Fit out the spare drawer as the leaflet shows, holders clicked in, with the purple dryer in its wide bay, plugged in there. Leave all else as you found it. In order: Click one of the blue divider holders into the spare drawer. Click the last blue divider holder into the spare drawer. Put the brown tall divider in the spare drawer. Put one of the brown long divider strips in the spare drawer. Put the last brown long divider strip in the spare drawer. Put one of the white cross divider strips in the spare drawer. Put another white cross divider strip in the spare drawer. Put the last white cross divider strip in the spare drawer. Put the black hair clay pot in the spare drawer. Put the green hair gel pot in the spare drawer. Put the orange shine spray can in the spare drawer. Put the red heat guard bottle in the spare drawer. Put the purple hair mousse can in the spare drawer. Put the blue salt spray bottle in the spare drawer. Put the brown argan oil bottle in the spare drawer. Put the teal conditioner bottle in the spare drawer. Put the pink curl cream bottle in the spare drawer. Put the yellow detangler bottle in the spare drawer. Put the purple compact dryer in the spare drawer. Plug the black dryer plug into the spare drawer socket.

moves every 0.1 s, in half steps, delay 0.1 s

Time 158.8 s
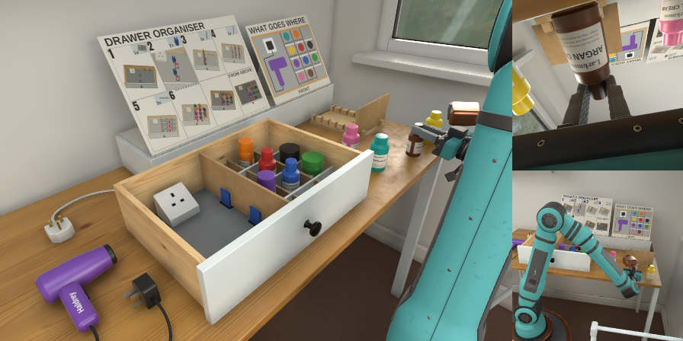C532 R610601468437489576423500436023

R498500498500500500530
R498498498
hold
R498490498
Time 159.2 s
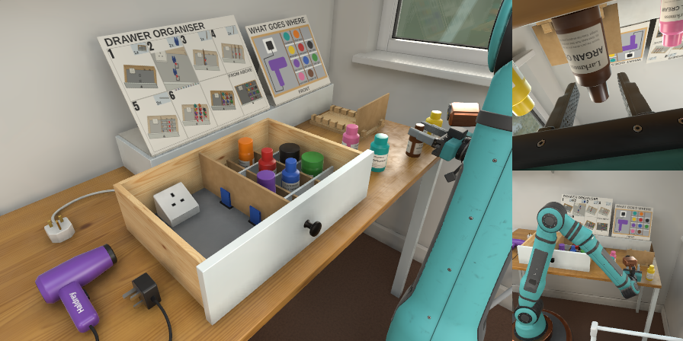C532 R610602468437489576423500436053

R498474498
R498456498498498498500
R496450500485498492500
R496456502469500485500
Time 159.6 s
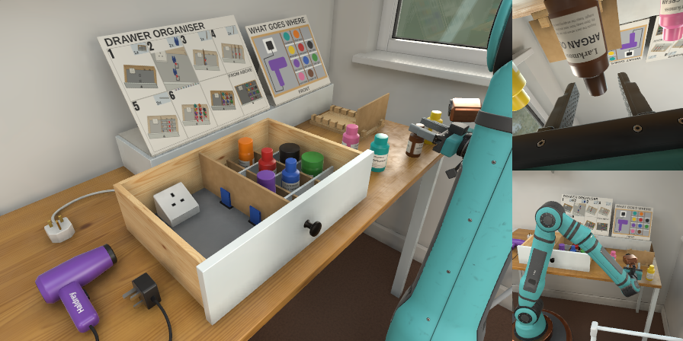C532 R610597468436491576424499435053

R496472504450502475500
R496486502437502467500
R498494500427504462500
R500500498424508460500
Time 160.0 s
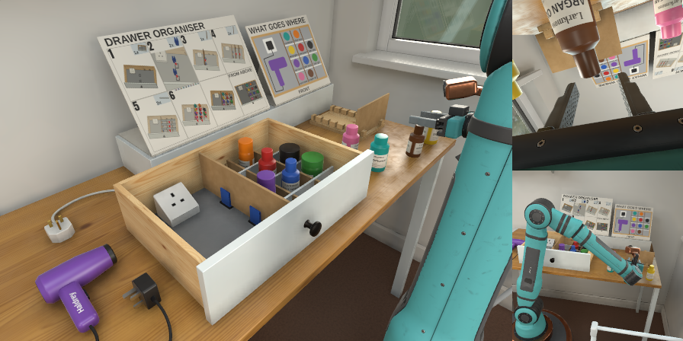C532 R609594469437524574423491437053

R502500496424510460500
R505498494426514458500
R507498493426516456500
R507494493426516454500
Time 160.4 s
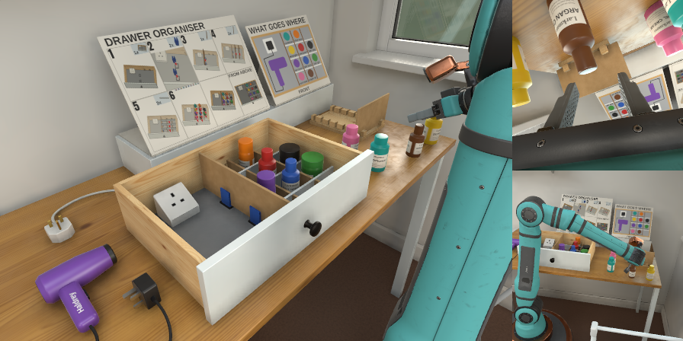C532 R609595468450564558417483447053

R507492491428518454500
R509492491429520452500
R509490489431522451500
R511488489433522449500
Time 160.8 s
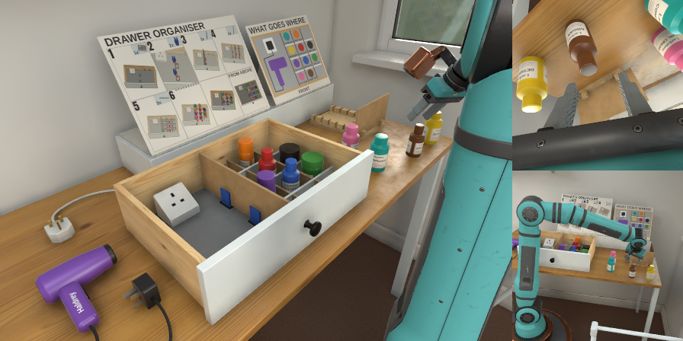C532 R610594467473592530409486462053

R509486489441520452500
R509486491450516459500
R505490492467510472500
R503492494482506484500
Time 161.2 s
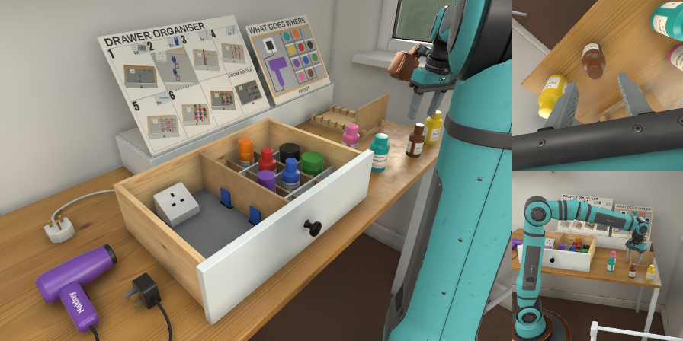C532 R611593466497600504404498473053

R500496496
hold
hold
hold
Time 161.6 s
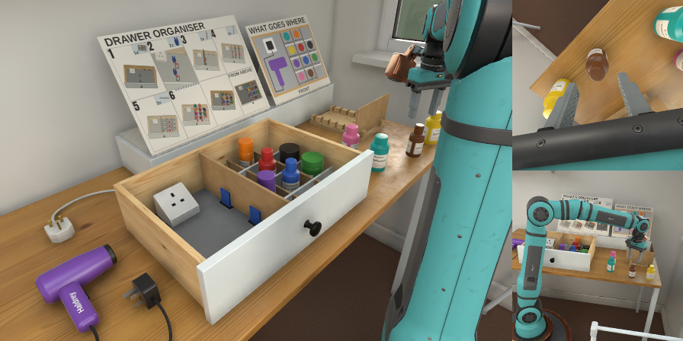C532 R612593466500600500403500474053

R498520496500500500492
R499544494
R501562494
R501562494
R500544496
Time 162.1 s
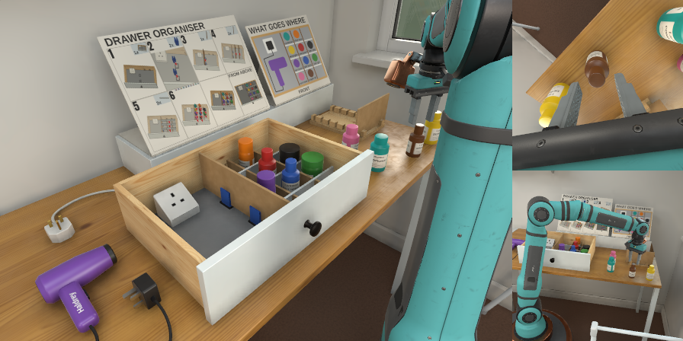C532 R612599465500600500403500474045

R498522496502500500460
R498506498500500500460
R498500498500500500476
hold
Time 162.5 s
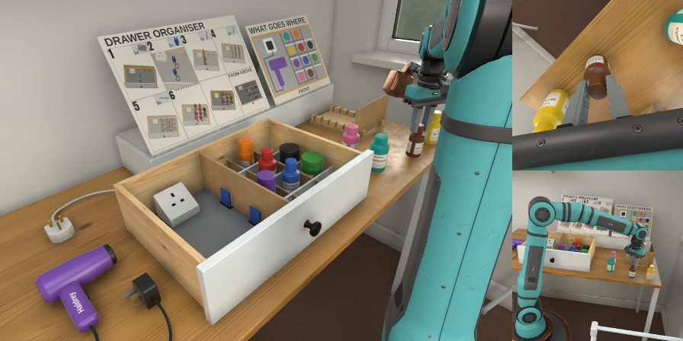C532 R612604465500600500403500474023

R498496498
R498478498
R498450496
R493408491
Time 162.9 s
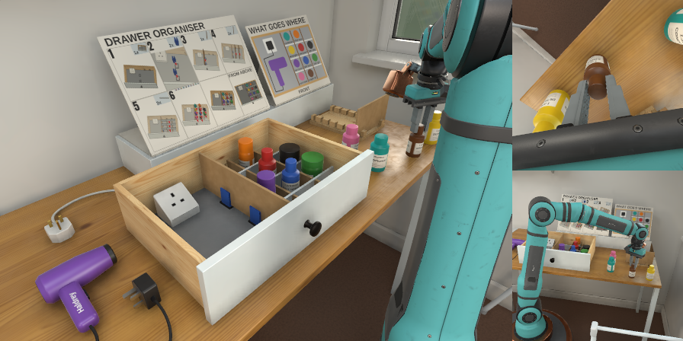C532 R612603465500600500403500474023

R484376484
R465360468
R445360452
R420378433
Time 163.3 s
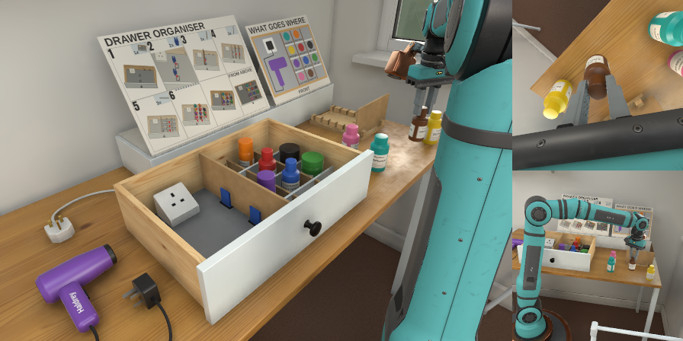C532 R609585463500600500403500474023

R402402417
R387432406
R378456397
R372474392
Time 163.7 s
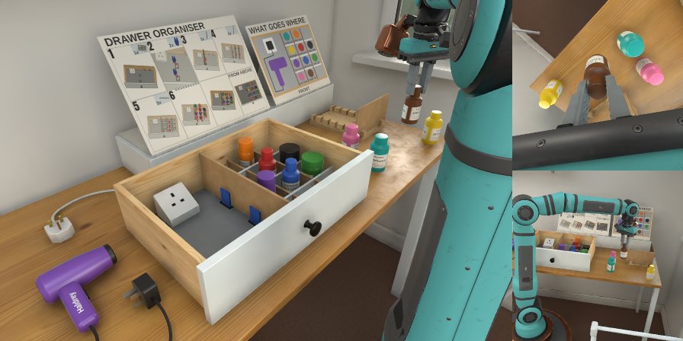C532 R594570451500600500403501474023

R371488390
R368494392
R368498392
R368498392
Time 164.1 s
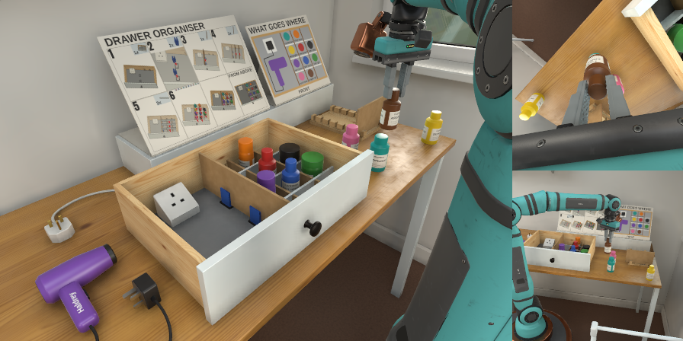C532 R573568434501600500403501474023

R371500390
R371500390
R371502390
R372504392
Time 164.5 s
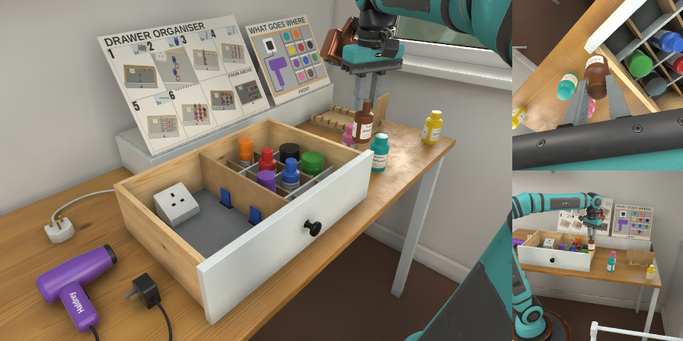C532 R553568418501600500403501474023

R380508399
R402514415
R428518438
R456514461
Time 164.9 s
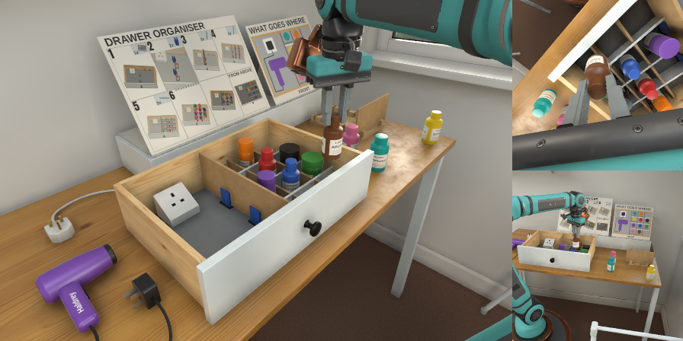C532 R535569403501600500403501474023

hold
hold
hold
hold
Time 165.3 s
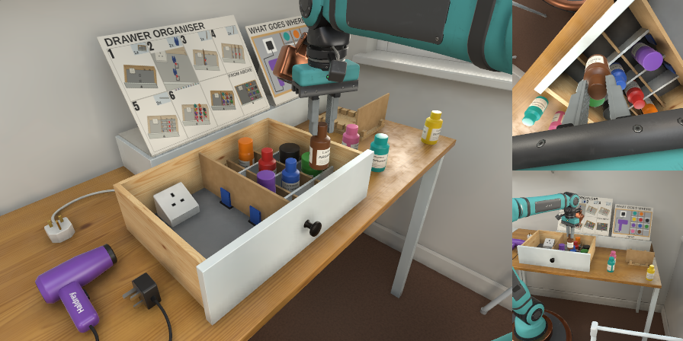C532 R530571400500600500403500474023

hold
hold
hold
R502500498
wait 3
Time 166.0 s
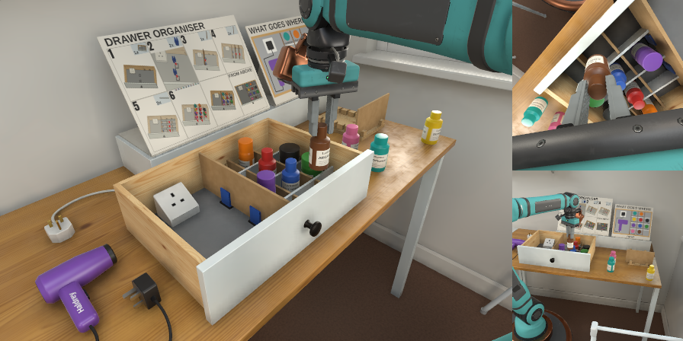C532 R531571400500600500403500474023

R500524500
R500552500
R500592502
R500616502
R500622500
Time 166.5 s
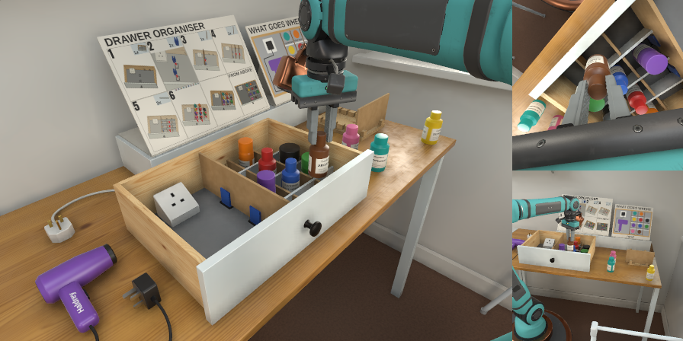C532 R530580400500600500403500474023

R500614498
R500590498
R500564498
R500536498
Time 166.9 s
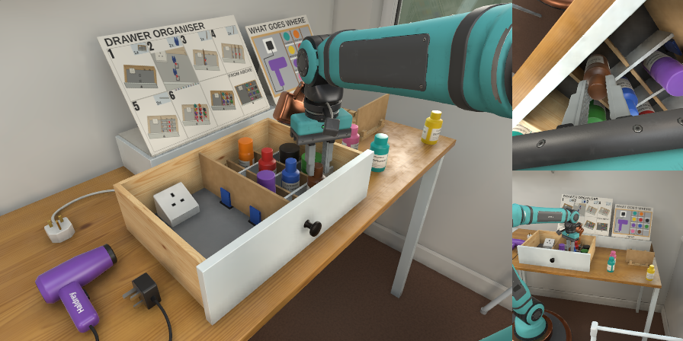C532 R530598400500600500403500474023

R500518498502500500510
R502506498502500500509
hold
hold
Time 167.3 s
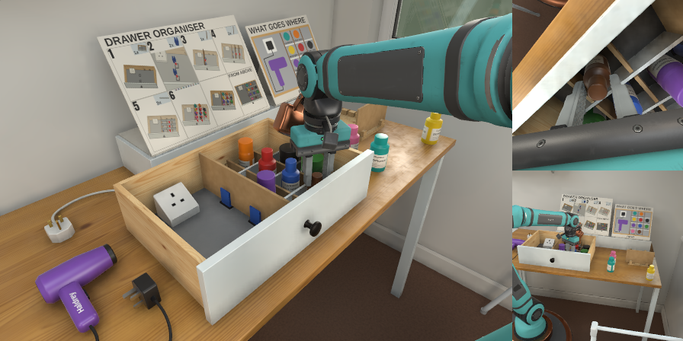C532 R530601400500600500403500474032

hold
hold
R502474500
R510450505500500500505
R533430530500504500500
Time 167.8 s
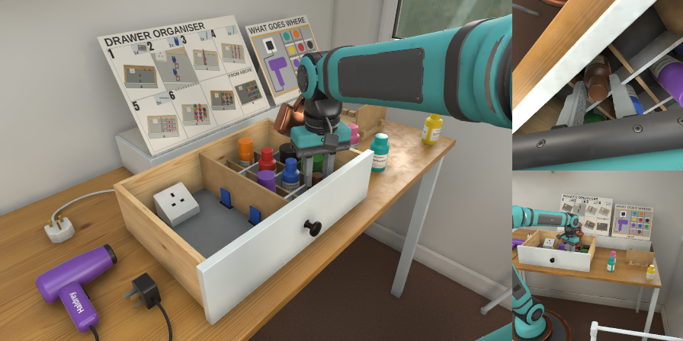C532 R531600401500600500403500474032

R561426557500510500506
R588444585500514500500
R606466601500518500506
R619484613500518500500
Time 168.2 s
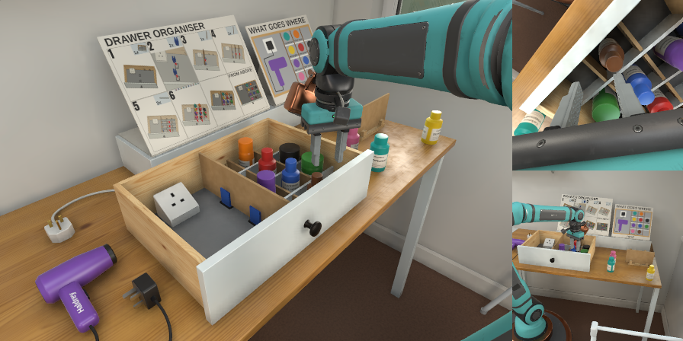C532 R540590410499600500402500479049

R625494617500518500506
R627498618500518498500
R627500618500520498508
R623502615500520498500
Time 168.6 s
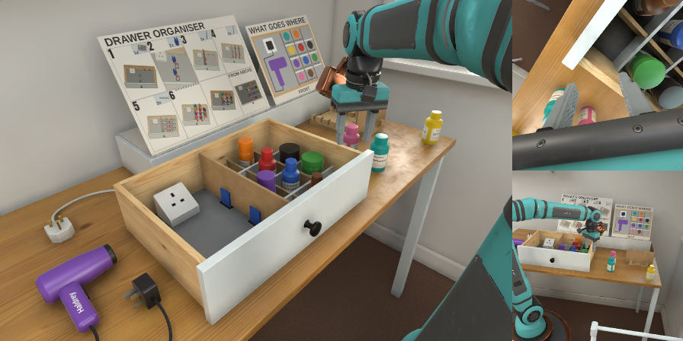C532 R559589428499600500401499489062

R617506611500520498500
R597514590500516498500
R574518566
R544516539
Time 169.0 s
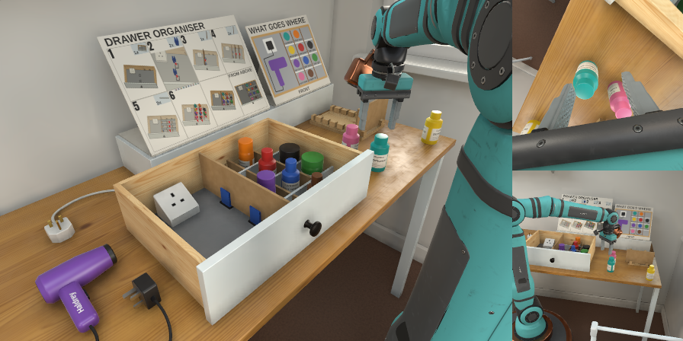C532 R576590444499600499400499499063

hold
hold
hold
hold
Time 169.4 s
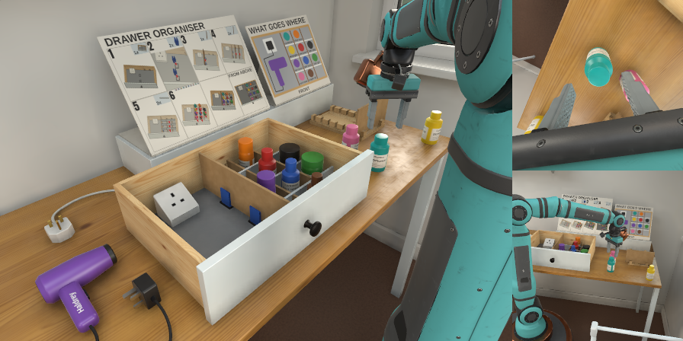C532 R580592448499600500400499500063

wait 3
R498496498
hold
hold
R496520500500500500492
R496542500
R496560500
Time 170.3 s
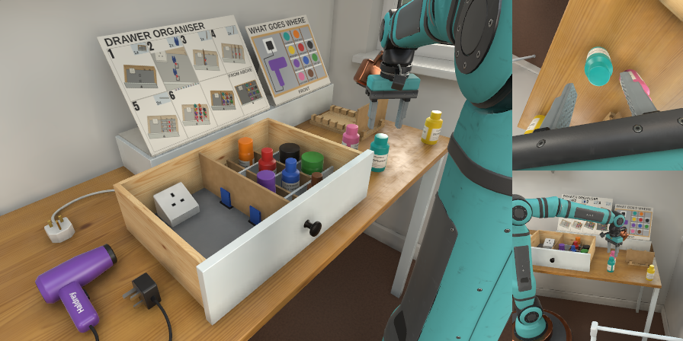C532 R580593448499600500400499500055

R496562500
R498544498
R498524498502500500460
R498508498502500500460
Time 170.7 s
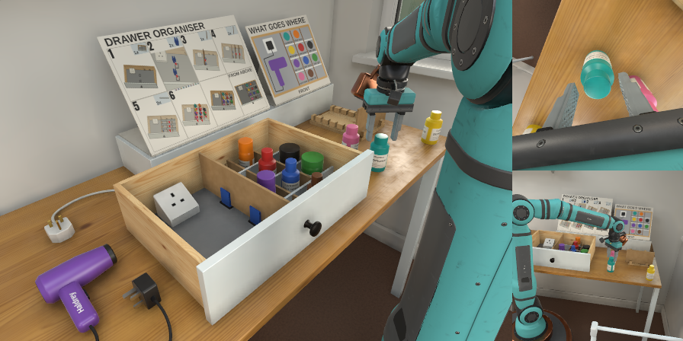C532 R580602448499600500400499500045

R498500498502500500466
hold
R500496498
R500478498
R498450498
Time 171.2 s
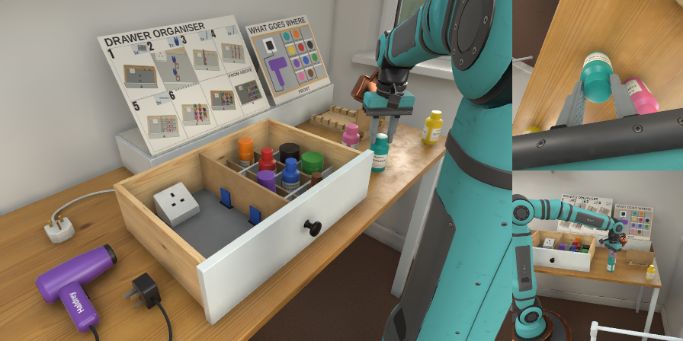C532 R580602448499600500400499500033

R490410497
R479376494
R455360487
R432360481
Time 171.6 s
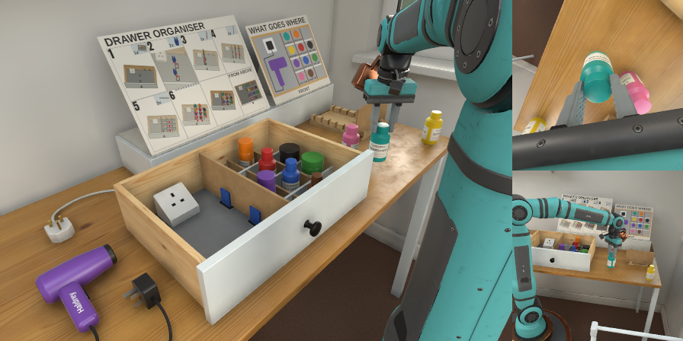C532 R578589448499600501400499500033

R402378474
R377402469
R357432465
R345454462
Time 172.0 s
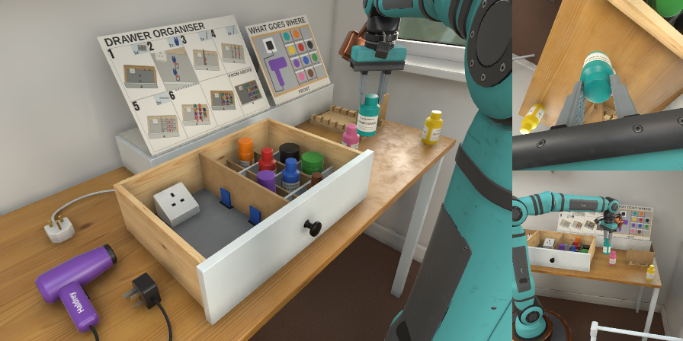C532 R563571445500600501400500500033

R339476459
R337488459
R335496459
R335498459
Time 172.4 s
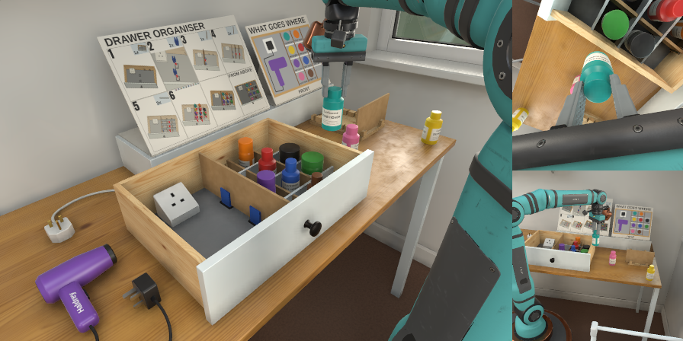C532 R538567439500600501400500500033

R335500459
R335500459
R335500459
R335500459
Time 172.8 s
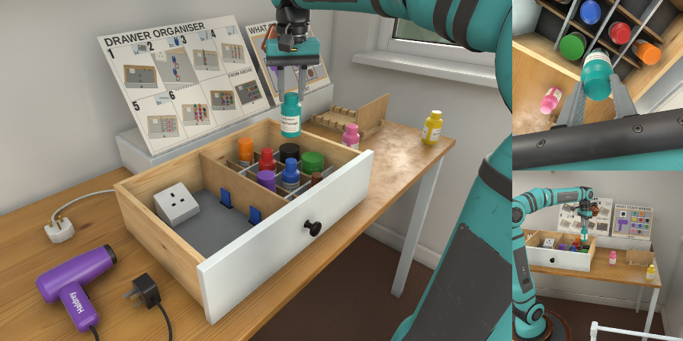C532 R512567433500600501400500500033

R339502459
R347506462
R375512469
R406518476
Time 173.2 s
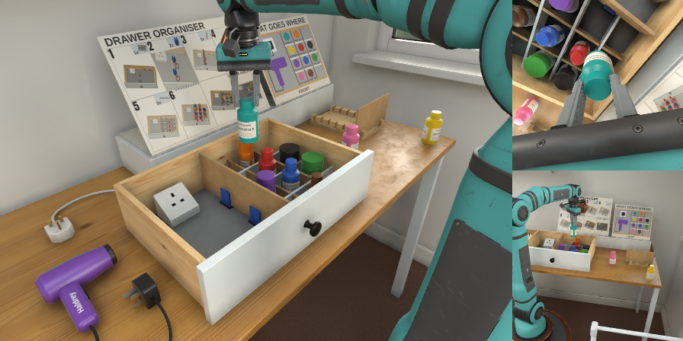C532 R487567428500600501400500500033

R443514484
hold
R490502495
hold
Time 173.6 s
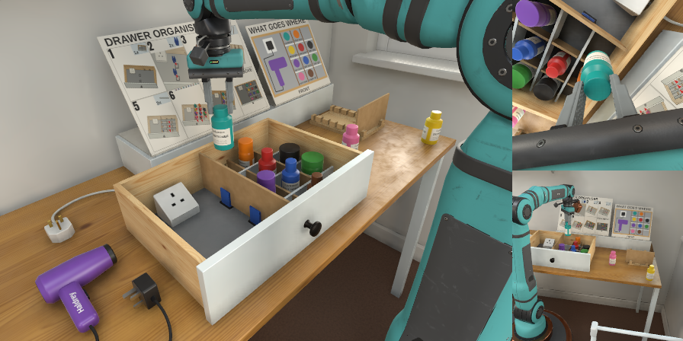C532 R478569426500600500400500500033

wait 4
R502498500
R504498500
hold
hold
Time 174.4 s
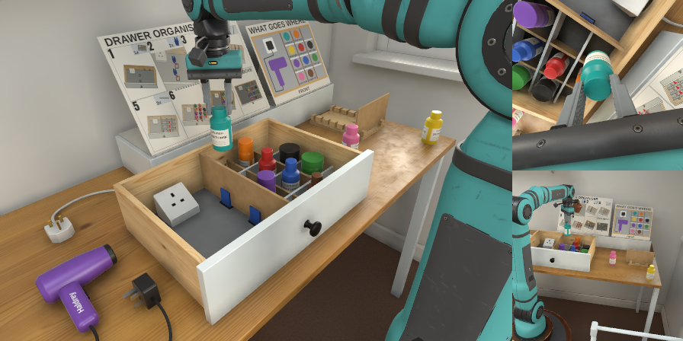C532 R478570426499600500400499500033

hold
R502522498
R502552500
R502590500
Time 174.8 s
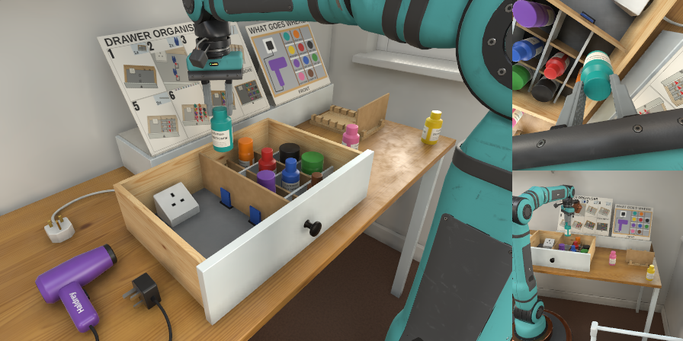C532 R478573426500600500400500500033

R502616500
R502622500
R500612498500500500500
R500588498
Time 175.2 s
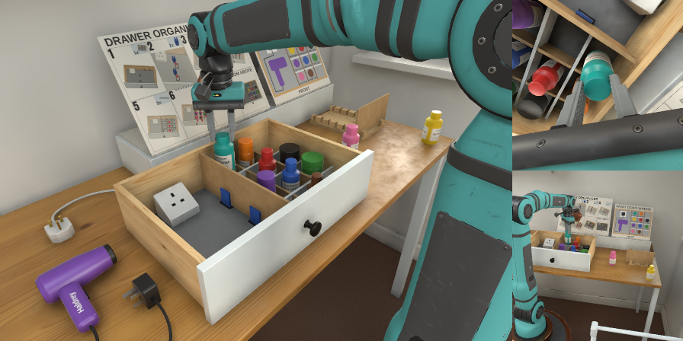C532 R478591426500600500400500500033

R500564498
R502536498
R502518498500500500510
R502508498500500500508
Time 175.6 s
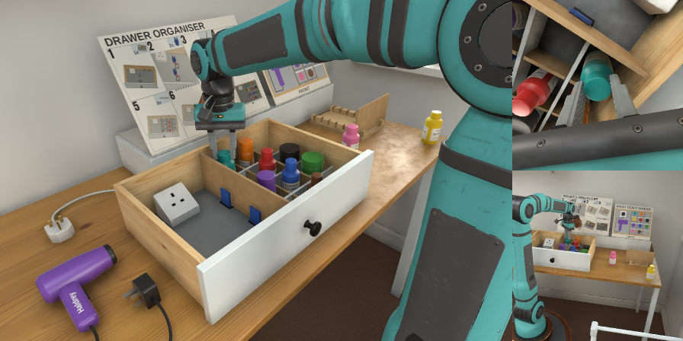C532 R478599426500600500400500500038

hold
hold
hold
hold
R508476501
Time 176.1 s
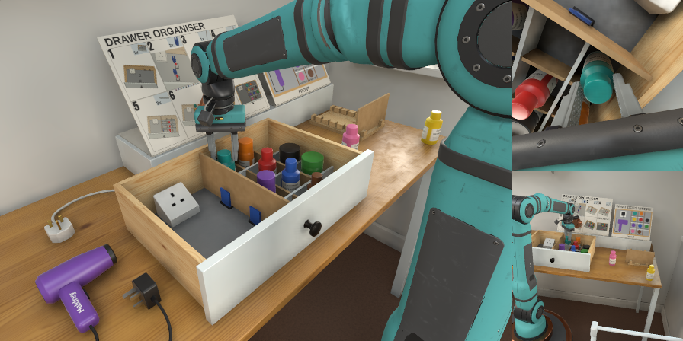C532 R478600426500600500400500500041

R519456506500500500503
R554442522
R588440539500500500503
R621452555
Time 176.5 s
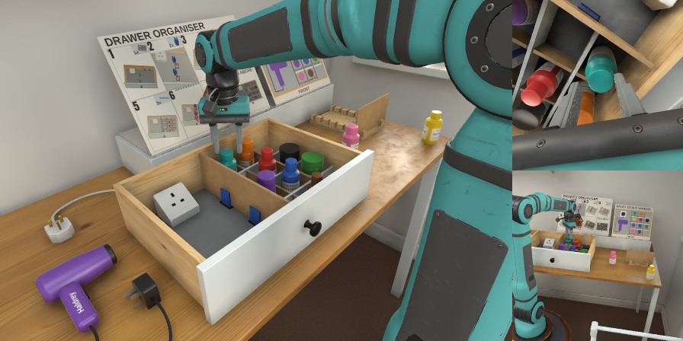C532 R484593429500600500400500500047

R638466563500500500503
R648478566
R652488566502500500503
R654494566
